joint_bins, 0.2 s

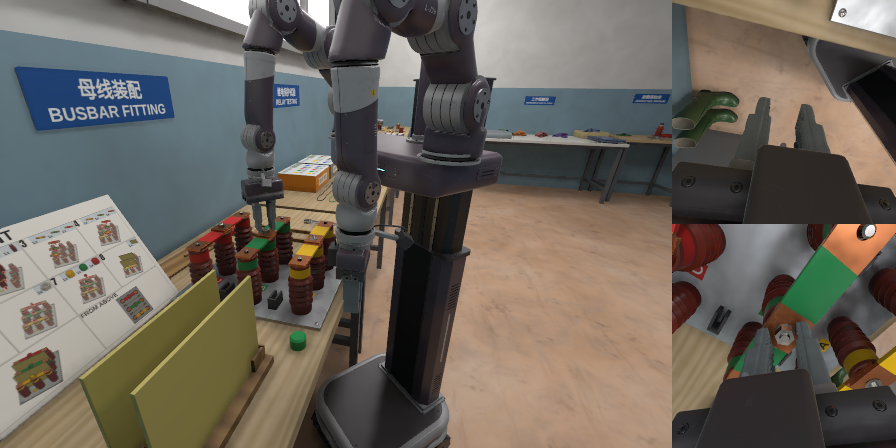R joints -14 39 18 116 -3 7 107, 372 -115 1025, 0 -1 -100, -100 2 0, 24. L joints 8 33 40 111 4 -4 -56, 325 227 983, 0 0 -100, -70 -72 0, 27. Torso joints 910. Base. Camera 618 631 1351, -49 -78 -39, -85 53 1

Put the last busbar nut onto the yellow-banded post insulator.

141 121 124 131 130 136 99 66 128 128 128 128 128 128 128 73 128 128 128 128
